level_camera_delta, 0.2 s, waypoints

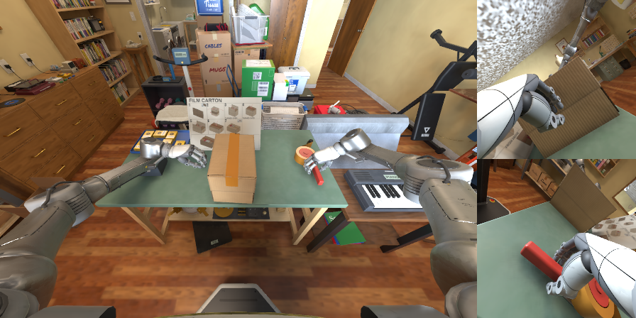R 396 640 534, -3 100 7, -100 -3 -7, 45, tips 14 20 134, 25 81 135, 6 81 135, -11 82 131. L -172 551 493, 64 76 -4, -76 65 3, 11, tips 16 -37 134, 25 -64 136, 7 -64 135, -11 -65 131. Base. Head 0 46. Camera 1467, 0 72 69, 100 0 0

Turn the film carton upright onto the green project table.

R501494500500500500501t500500500i500500500m500500500r500500500 L500500500500500500501t500501500i500500500m500500500r500500500 B500500500
